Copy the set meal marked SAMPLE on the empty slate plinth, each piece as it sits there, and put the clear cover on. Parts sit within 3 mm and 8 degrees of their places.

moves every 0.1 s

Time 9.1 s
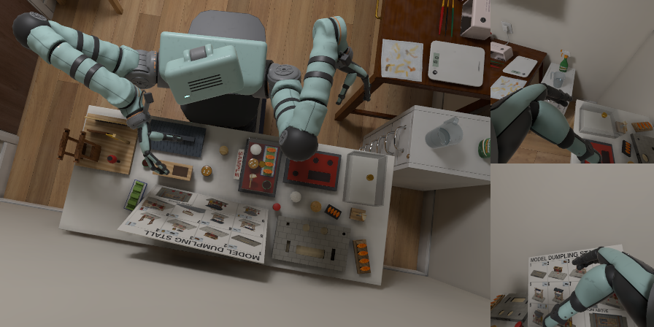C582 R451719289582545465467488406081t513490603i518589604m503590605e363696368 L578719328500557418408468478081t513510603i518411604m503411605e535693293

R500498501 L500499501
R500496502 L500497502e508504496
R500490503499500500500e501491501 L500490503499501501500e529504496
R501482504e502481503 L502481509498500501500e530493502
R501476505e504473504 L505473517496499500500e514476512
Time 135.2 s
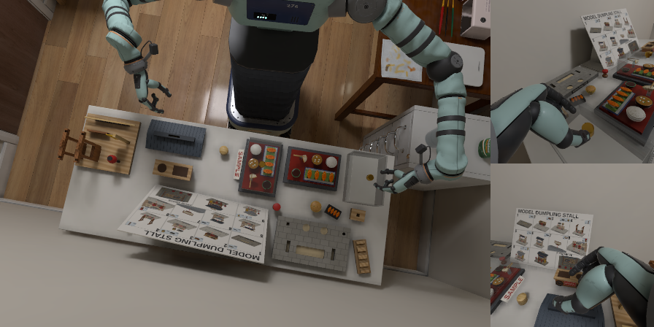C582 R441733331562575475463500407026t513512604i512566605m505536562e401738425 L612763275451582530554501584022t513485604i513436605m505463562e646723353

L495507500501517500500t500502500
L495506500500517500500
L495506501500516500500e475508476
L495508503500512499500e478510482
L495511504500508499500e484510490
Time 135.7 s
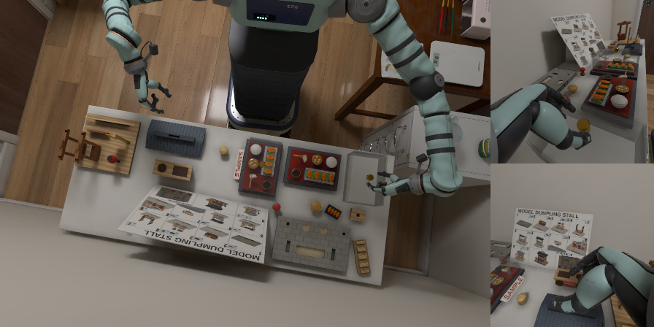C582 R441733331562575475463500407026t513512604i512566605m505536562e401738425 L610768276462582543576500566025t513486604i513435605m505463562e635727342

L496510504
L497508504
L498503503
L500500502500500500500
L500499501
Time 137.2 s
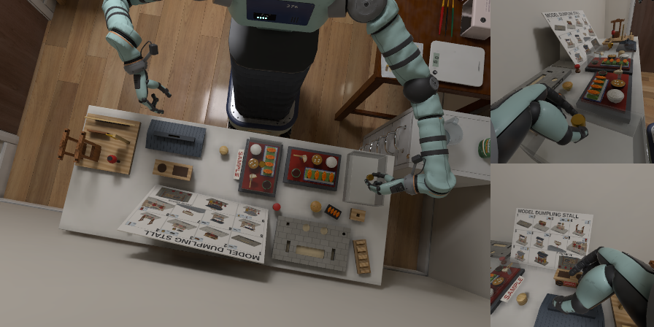C582 R441733331562575475463500407026t513512604i512566605m505536562e401738425 L608772277464582545578500563011t513478605i513446606m505463562e633730341

Lt500498499i500503499
Lt500492498i501507497m500500499
Lt501486497i502511496m500500497
L500497501t501485496i502512496
L500493501i502512496m500500497
L500488501500498500500i502513496m500500497
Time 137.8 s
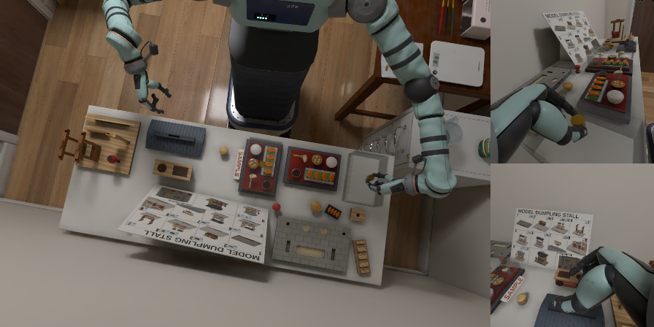C582 R441733331562575475463500407026t513512604i512566605m505536562e401738425 L608770277464582545577500563009t512476604i513447605m506463559e633729341

L500481502500495500500
L500474502500493500500m500500497
L499468502500489500500
L498464503500485500500
L496462504500484501500t503487497m500500498
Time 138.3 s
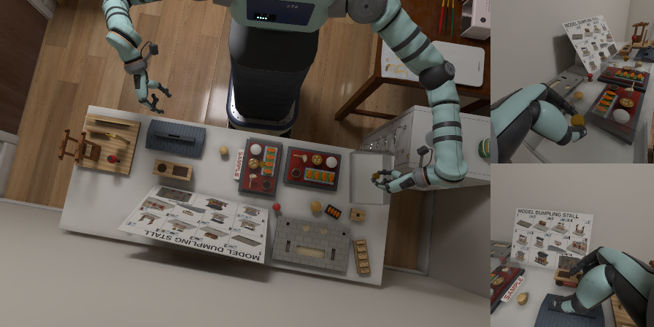C582 R441733331562575475463500407026t513512604i512566605m505536562e401738425 L607755277456582536563499578009t512476604i513447605m506463556e643725349

L494463504500483501500
L492465504500482501500
L490468505500482501500t503487496m500499498
L487471506500482501500
L484473507499482500500
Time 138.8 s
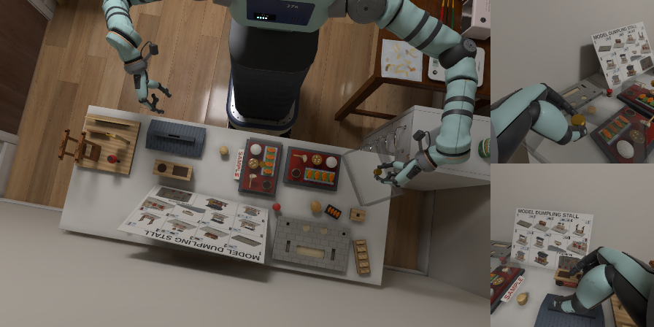C582 R441733331562575475463500407026t513512604i512566605m505536562e401738425 L601738279446582519533500594009t512476604i513447605m506462553e653715361

L480476507499483500500
L477480508500483501500
L475485508500482501500
L473490509500482500500
L472495510500482500500
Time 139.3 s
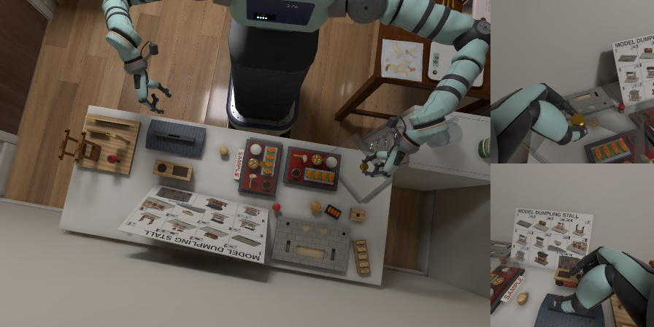C582 R441733331562575475463500407026t513512604i512566605m505536562e401738425 L588731282443582500500500600009t513476604i513447605m506462553e656703366

L471498510500482501500
L471500509500482501500
L471503509500482500500
L471509509500482500500
L472514508500482501500
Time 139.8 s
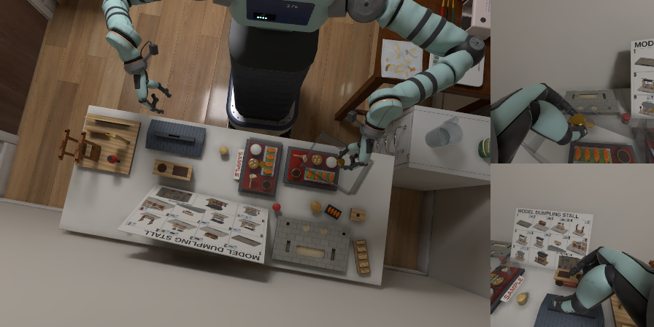C582 R441733331562575475463500407026t513512604i512566605m505536562e401738425 L572735286446582480466500594009t513476604i513447605m506462553e652706357

L475520508500482501500
L480526507500483500500
L487527505500486500500
L493525504500489500500
L497520503500492500500
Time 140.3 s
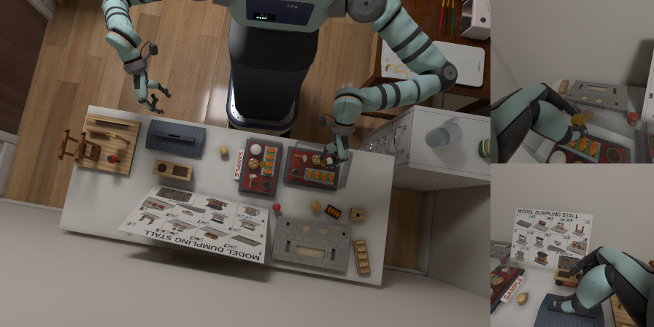C582 R441733331562575475463500407026t513512604i512566605m505536562e401738425 L563749288453582466442500582009t513476604i513447605m506462553e641720346

L500514502500495500500
L501507502501497500500
hold
L500498501500500500500
hold
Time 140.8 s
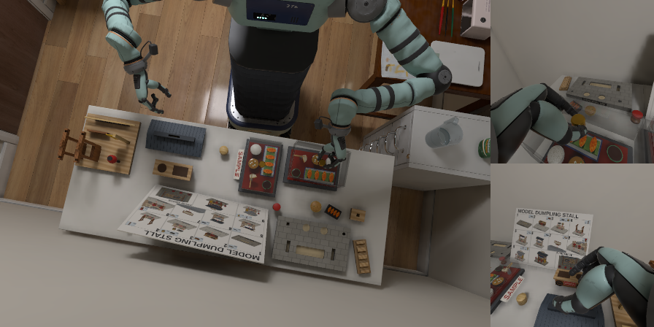C582 R441733331562574475463500407026t513512604i512566605m505536562e401738425 L563752288454582465439500580009t513476604i513447605m506462553e640724345

hold
L501500501499498499500
L501502501498496499500
L500505501
L500508502500499500500
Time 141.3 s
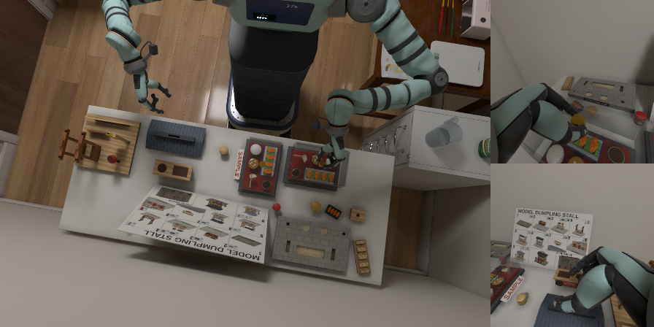C582 R441733331562574475463500407026t513512604i512566605m505536562e401738425 L563755288456582462437502577009t513476604i513447605m506462553e638726345

L500510502e497514503
L501512501e496521507
L501513501e496523509
L501512502e496522509
L501510502e496518507
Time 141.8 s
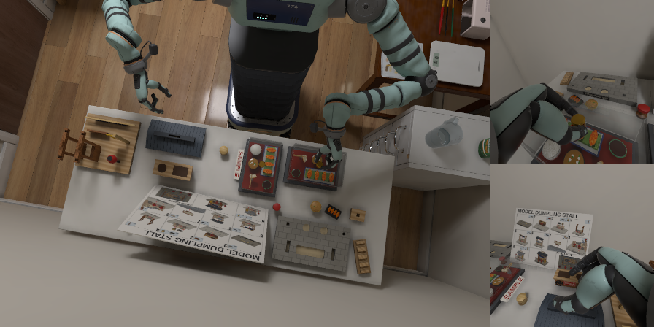C582 R441733331562574475463500407026t513512604i512566605m505536562e401738425 L564762288456582463436501577009t513476604i513447605m506462553e637736348

L500507501e497513505
hold
L501499501
hold
hold
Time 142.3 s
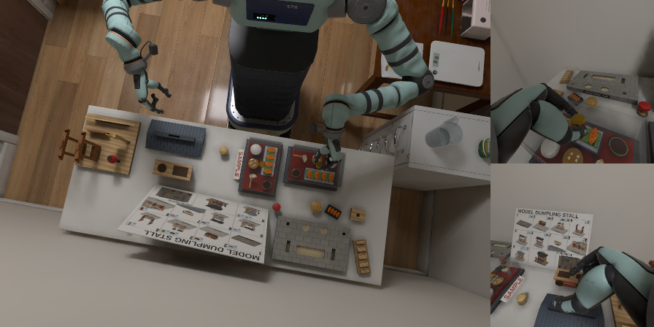C582 R441733331562574475463500407026t513512604i512566605m505536562e401738425 L564764288456582462436502577009t513476604i513447605m506462553e636739350

L501499502e498504502
L501500502500499500500e497508504
L501501502e497509505
L501502502e497509505
L501503501
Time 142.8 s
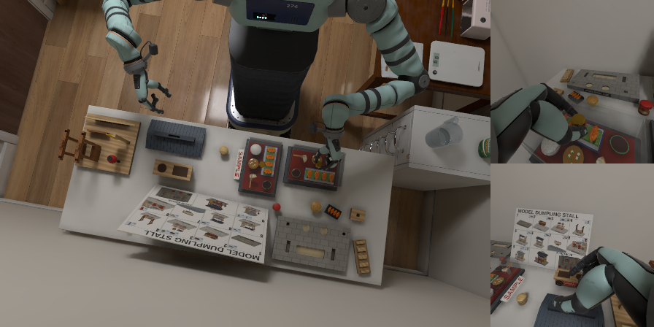C582 R441733331562574475463500407026t513512604i512566605m505536562e401738425 L564766288457582462436501577009t513476604i513447605m506462553e635743352

L501502501
L501502501
L500502501
hold
L501499501
hold
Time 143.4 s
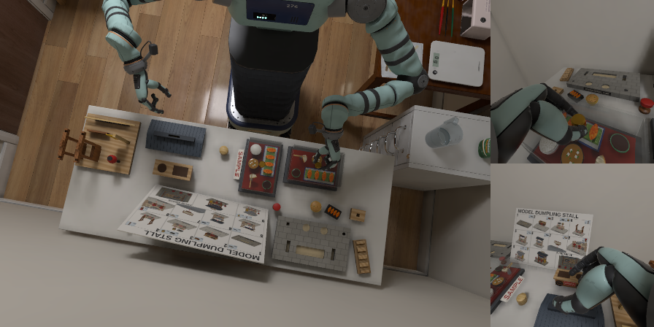C582 R441733331562574475463500407026t513512604i512566605m505536562e401738425 L564767288457582462436502577009t513476604i513447605m506462553e635744353

hold
Lt500494499i501507498
Lt499500500i500500501
Lt500501500i500499500
Lt500501500i500498500
Lt500502500i500498499
Lt500502500i500497500
Lt500509500i500491500m500501504
Lt500513500i500486500m500500505
